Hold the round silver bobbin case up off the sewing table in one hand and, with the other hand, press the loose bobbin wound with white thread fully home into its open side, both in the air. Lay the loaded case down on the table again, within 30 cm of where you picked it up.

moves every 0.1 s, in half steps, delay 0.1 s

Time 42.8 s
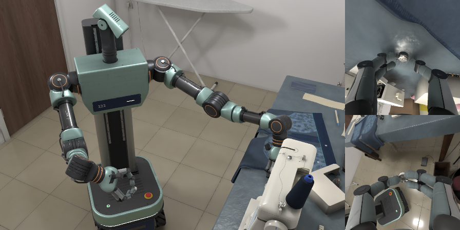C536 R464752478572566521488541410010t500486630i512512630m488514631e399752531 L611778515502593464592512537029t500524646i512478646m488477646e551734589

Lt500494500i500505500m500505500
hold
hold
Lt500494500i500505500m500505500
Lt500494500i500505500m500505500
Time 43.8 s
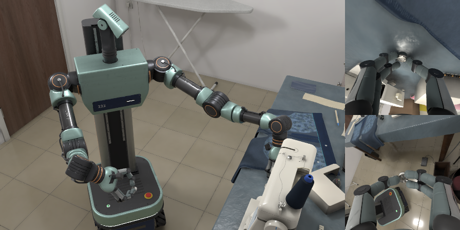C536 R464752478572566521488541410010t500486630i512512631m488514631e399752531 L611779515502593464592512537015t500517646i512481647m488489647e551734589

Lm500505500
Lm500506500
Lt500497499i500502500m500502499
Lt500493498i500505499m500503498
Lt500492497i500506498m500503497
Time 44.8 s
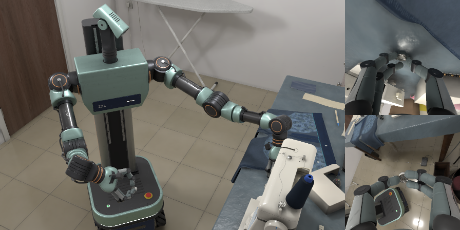C536 R464752478572566521488541410010t500486629i512512631m488515631e399752531 L611778515502593465592512537010t500515645i512481647m488495646e551734589

L460494507499486498500
L448496509500482500500
L445496510500482500500t500497499i500506499
L445498510500482500500t500496498i500507498m500502499
L443498510499482502500m500501499
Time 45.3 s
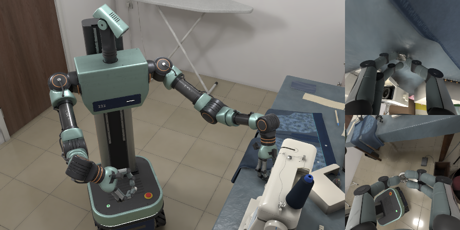C536 R464752478572566521488541410010t500487629i512512631m488515631e399752531 L600778517508593465586511550010t500515645i512482647m488496646e549748596

L444498508499482502500
L456500506500486500500t500496499
L478504504500492500500
L494504502
Lt500497499i500506498m500499501
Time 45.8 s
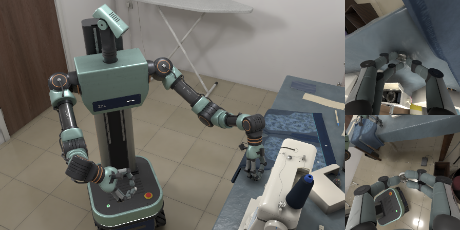C536 R464752478572566521488541410010t500487629i512512631m488515631e399752531 L590778519512593466579512560009t500516645i512482647m488497645e546757601

Lt500495498
Li500507498m500500501
Lm500501500
Lt500498499i500503499
Lt500501500i500501500m500499500
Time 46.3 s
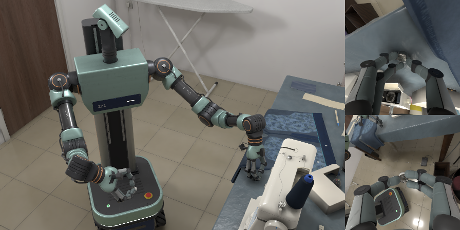C536 R464752478572566521488541410010t500487629i512512631m488515631e399752531 L590779519511593466579512560009t500516645i512482647m488497645e546757601

Lt500502500i500498500m500498500
Lt500503500i500497500m500496500
Lt500504500i500496500m500495500
Lt500507500i500492500m500486501
Lt500509500i500495500m500484501
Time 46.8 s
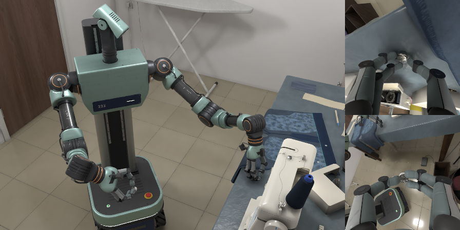C536 R464752478572566521488541410010t500487629i512512631m488515631e399752531 L590779519511593466579512560016t500519645i512479647m488493645e546757601

Lt500509500i500499499m500486501
Li500502500
Lt500505501m500496501
L498498501504508499500
L498498501508520498500
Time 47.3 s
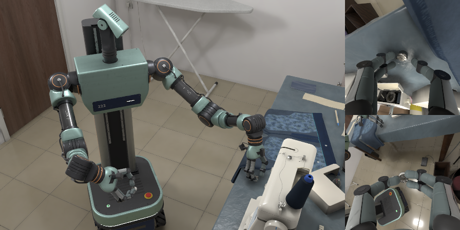C536 R464752478572566521488541410010t500487629i512512631m488515631e399752531 L590779519511593466580512559034t500528645i512476647m488478646e546757601

L498498501512530499500t500502501m500499500
L499498502512532499500t500500501
Rt500503498i500497498 L498498501512532499500t500499500
L496498501512532499500
L496498501512534497500t500498500
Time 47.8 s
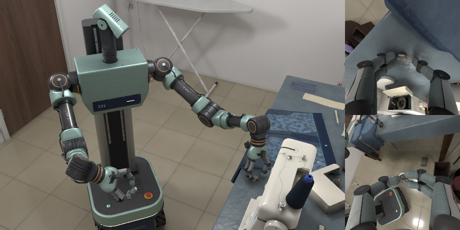C536 R464752478572566521488541410010t500487629i512512631m488515631e399752531 L590779519504597474593506537035t500529646i512477647m488477647e546753595

L496498501513534496500t500497500
L498498501513532496500t500497500
L498498501514532498500
L498498501512532499500
L496498501512532497500
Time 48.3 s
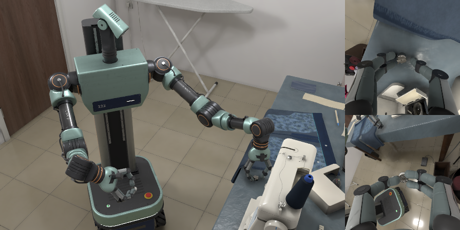C536 R464752478572566521488541410010t500487629i512512631m488515631e399752531 L589779519500599485600501507032t500525646i512477647m488476647e544747588

L496498501512532497500
L496498501513532496500
L498498501513532496500
L496498501512532497500
L497498503510526499500
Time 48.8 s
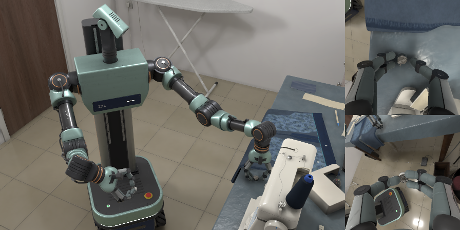C536 R464752478572566521488541410010t500487629i512512631m488515631e399752531 L589779519500600497598500478032t500525646i512477647m488476647e542741582

L497500503
L498500501
L498500501499500498500
hold
hold
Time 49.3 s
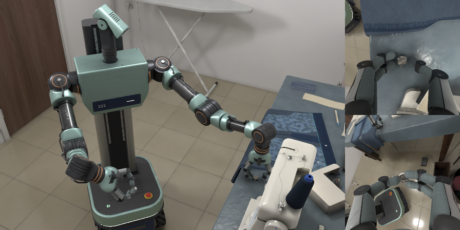C536 R464752478572566521488541410010t500487629i512512631m488515631e399752531 L589779519500600500595500469031t500525646i512477647m488476647e541738580

Lt500495500i500505500m500504500
Lt500494500m500505500
L499500502t500494500i500506500m500505500
Lt500494500i500506500m500505500
Lt500494500i500506500m500505500
Lt500494500i500506500m500505500
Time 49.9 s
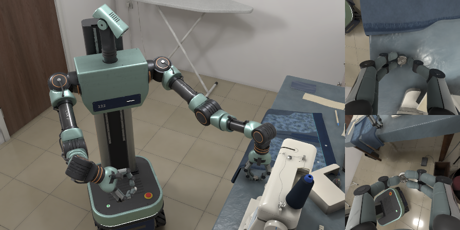C536 R464752478572566521488541410010t500487629i512512631m488515631e399752531 L589779519500600500595500469020t500519646i512482647m488482647e541738580

Lt500499500i500501500m500505500
Lt500495498i500504498m500503499
Lt500488495i500509496m500508497
Lt500481491i500515494m500512494
Lt500479490i500516494m500514494
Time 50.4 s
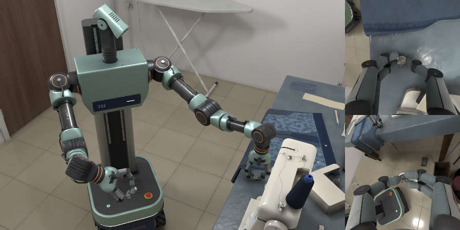C536 R464752478572566521488541410010t500487629i512512631m488515631e399752531 L589779519500600500595500469014t500516646i512484647m488485647e541738580

hold
Rt500503499i500496497 Lt500481491
hold
hold
L497492503
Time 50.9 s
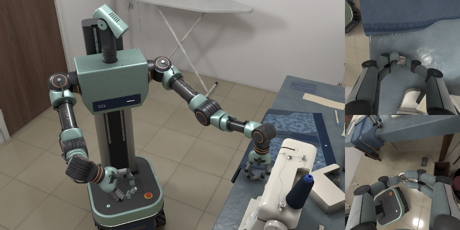C536 R464752478572566521488541410010t500486630i512512630m488515631e399752531 L589780519500600500595500469012t500515645i512485646m488486646e541739580

L496482501
L494464500494498502500
L486452496489496505500
L477454492479494508500
L468462489470492513500
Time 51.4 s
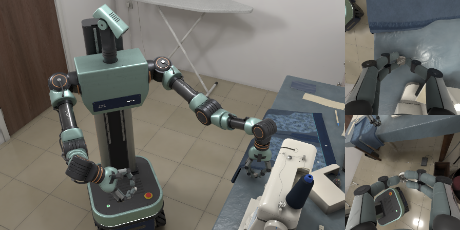C536 R464752478572566521488541410010t500486630i512512630m488514631e399752531 L588774518499600496596500471012t500515645i512485647m488486646e542738581

L465474487467490514500
L463482486467490514500
L463490486467490514500
L465492485467490514500
Rt500504497i500498499m500498500 L462494484465490516500
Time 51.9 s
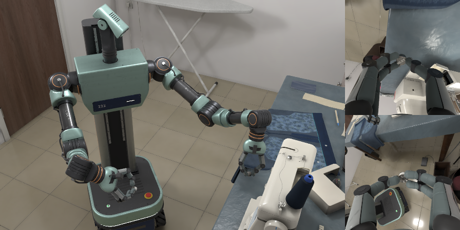C536 R464752478572566521488541410010t500486630i512512630m488514631e399752531 L579768513489594468598504479012t500515645i512485647m488486646e545748591

L462496484467490516500
L463500486467490514500
L463502486467490514500
L462502484465490514500
L462502484465490516500
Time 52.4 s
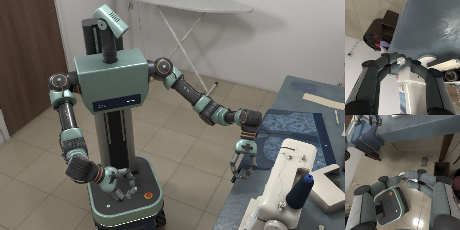C536 R464752478572566521488541410010t500487629i512512630m488515631e399752531 L569767508482578440598511486012t500515645i512485647m488486646e548758606

L462504484467490516500
L460504484467490516500
L458504483465492516500
L453504482465494516500
L451502481466496518500
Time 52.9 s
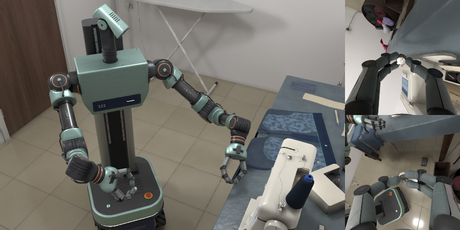C536 R464752478572566521488541410010t500487629i512512630m488515631e399752531 L559768503479553418597522490012t500515645i512485646m488486646e546766621

L449502481468496520500
L445504483469498522500
L441502482469502522500
L438502480471506523500
L434502481472508525500
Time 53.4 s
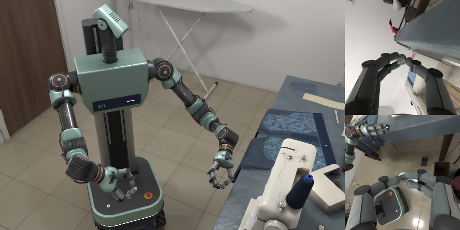C536 R464752478572566521488541410010t500487629i512512630m488515631e399752531 L545769497474523406592536483012t500515645i512485646m488486646e537776626

L430500483474512524500
L427500484478516525500
L427498484482520524500
Rm500497498 L427496486484524523500
L430496489485528521500
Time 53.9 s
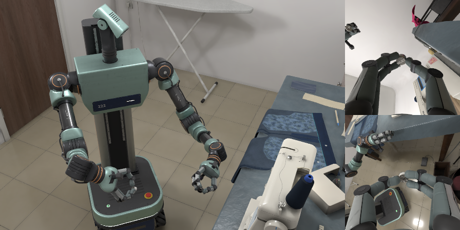C536 R464752478572566521488541410010t500487629i512512630m488515631e399752531 L527769493461495408579550464012t500515645i512485646m488486646e523784620

L431494491487530520500
L433494492489530520500
L435494492491530519500
L435494492491532519500
L433492490491532519500
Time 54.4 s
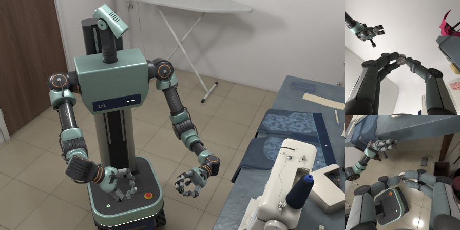C536 R464752478572566521488541410010t500487629i512512630m488515631e399752531 L509768490442476422556558440012t500515645i512485646m488486646e514785610

L431492491491530519500
L428490489491530519500
L425488486492530521500
L425486484491528519500
L427482484490524517500
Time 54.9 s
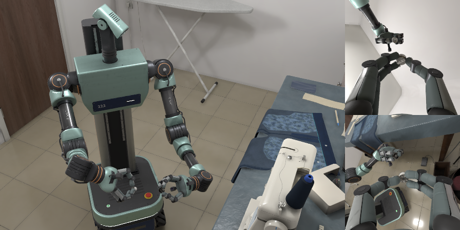C536 R464752478572566521488541410010t500487629i512512630m488515631e399752531 L490765487429458444525560424012t500515645i512485646m488486646e505781595

L435478483492518515500
L452480485496512509500
L468484489499506502500
L484488496
Lt500482492m500514494
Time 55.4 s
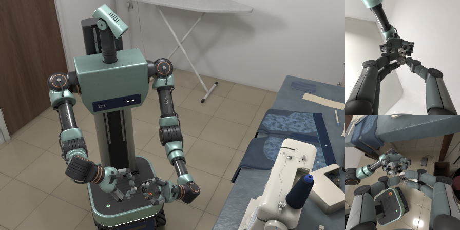C536 R464752478572566521488541410010t500487629i512512630m488515631e399752531 L475761483427447457506557418012t500515645i512485647m488486646e498774583

L501498502
hold
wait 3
L501498504
hold
hold
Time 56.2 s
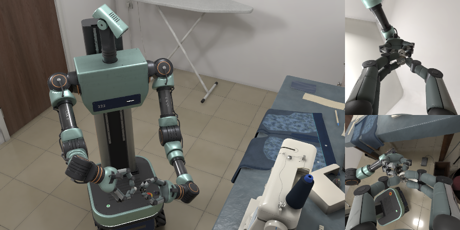C536 R464752478572566521488541410010t500487629i512512630m488515631e399752531 L474760483427447457506557418012t500515645i512485646m488486646e497774583

L501498502
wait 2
R506504507499500498500
R513510511501500498500
R516512512501500498500t500503498m500496497
R515512510501500498500
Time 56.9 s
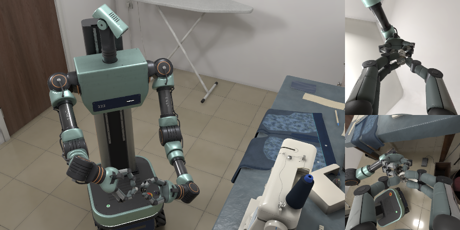C536 R465753479573565521489542410010t500487629i512512630m488515631e400753532 L475760483427447457506557418012t500515645i512485646m488486646e498774583

R515512510501500498500
R516512512501498498500
R513508511
R509504508499500498500
R504500505
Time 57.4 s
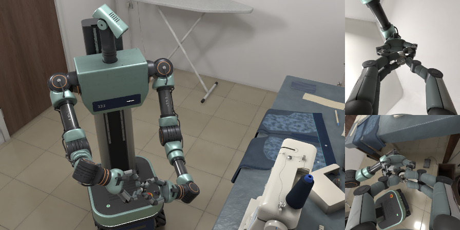C536 R470756481574564523490543410010t500486629i512512630m488515630e402755534 L475760483427447457506557418012t500515645i512485646m488486646e498774583

R502498506
R500496506
R500496506
R501498504505494496500
R503502503512488492500
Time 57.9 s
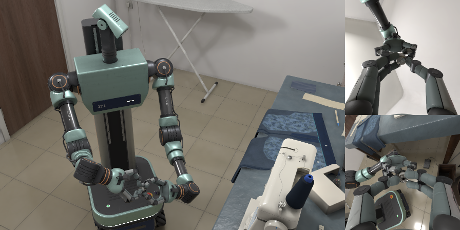C536 R470756482574563522490543410010t500486629i512512630m488515630e402756535 L475760483427447457506557418012t500515645i512485646m488486646e497774583

R502504501518484491500t500504498
R502504501518482491500
R502500501510488493500t500505498i500497499m500495498
R501498502503496497500
Rt500504498
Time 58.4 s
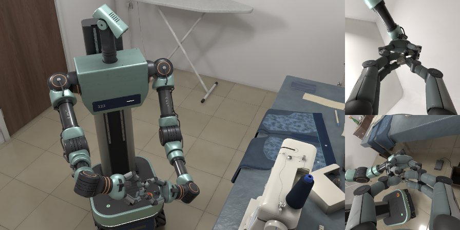C536 R471757482574554539504554416010t500486629i512512630m488515630e401749531 L475761483427447457506557418012t500515645i512485646m488486646e498774583

Rt500503498i500498499m500496498
hold
hold
R501500504
hold
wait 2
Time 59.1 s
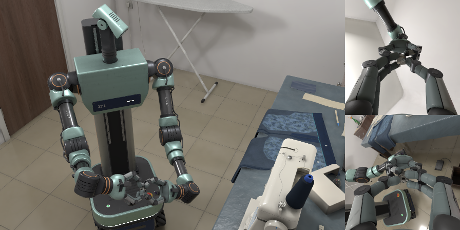C536 R472757482575554539504554416010t500487629i512512630m488515630e401749531 L475760483427447457506557418012t500515645i512485646m488486646e497774583

Rt500502499i500499500m500498499
Rt500501500i500499500m500499500
Rt500498500i500502500m500502500
Rt500497500i500503500m500503500
Rt500496500i500504500m500504500
Rm500501500
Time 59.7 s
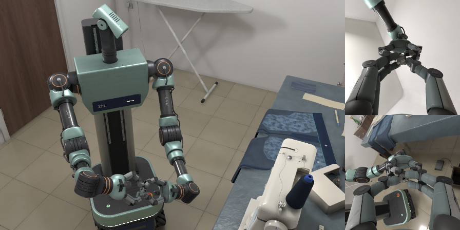C536 R472758482575554539504554416013t500485629i512514631m488516631e401749531 L475760483427447457506557418012t500515645i512485646m488486646e497774583

Rt500497500i500503500
hold
R498496501t500499500i500501500
R496494499
R492496494
R492502486499500498500
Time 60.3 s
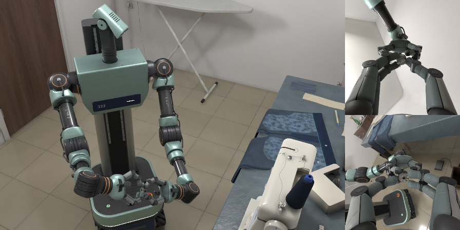C536 R471757482575554539504554416019t500481629i512517631m488517631e401749531 L475760483427447457506557418012t500515645i512485646m488486646e497774583

R494506481
R496510480
R499508488
R501502496
hold
